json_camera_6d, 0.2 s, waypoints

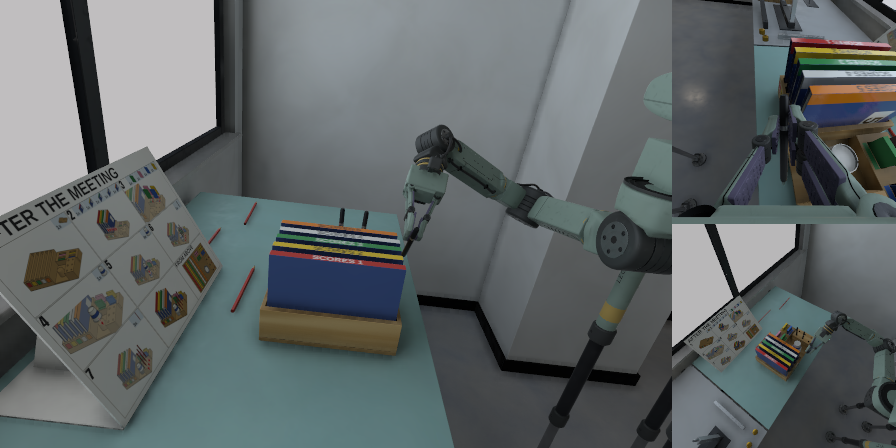R 161 14 808, -29 83 -48, -95 -29 9, 10. Base. Camera 1269, 10 -91 -41
{"arm": {"position": [0.161, 0.014, 0.808], "rotation": [0.064, -0.479, -0.875, -0.954, -0.287, 0.087], "gripper": 0.010}, "base": [0.000, 0.000, 0.000]}

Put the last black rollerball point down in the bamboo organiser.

{"arm": {"position": [0.150, -0.023, 0.834], "rotation": [0.081, -0.671, -0.737, -0.953, -0.269, 0.141], "gripper": 0.007}, "base": [0.000, 0.000, 0.000]}
